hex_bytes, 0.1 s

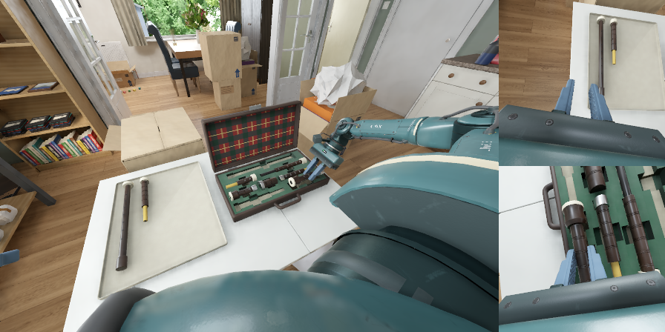R 233 476 460, -49 84 -23, -42 1 91, 20. L -440 321 103, -17 79 59, 96 1 27, 25. Base. Head -35 43. Camera 539, 0 68 73, 100 0 0

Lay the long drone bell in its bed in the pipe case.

7F480480B800800800DE7800800800800800800C50800800800800800
